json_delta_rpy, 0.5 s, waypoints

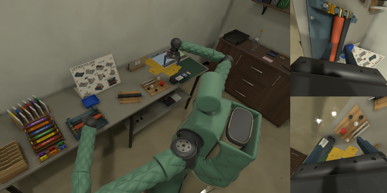R 488 -549 1110, 0 0 -100, 83 56 0, 110. L 797 256 915, 62 -28 -74, 69 -26 68, 38. Base. Camera 107 757 2052, 29 -63 -72, -86 -50 9

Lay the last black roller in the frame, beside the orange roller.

{"right": {"position": {"x": 1.3, "y": -0.9, "z": -1.2}, "rotation": {"roll": 0.1, "pitch": 0.1, "yaw": 0.0}}, "left": {"position": {"x": -9.8, "y": -102.3, "z": 35.1}, "rotation": {"roll": 7.1, "pitch": 7.5, "yaw": -4.7}, "grip": 0.37}}
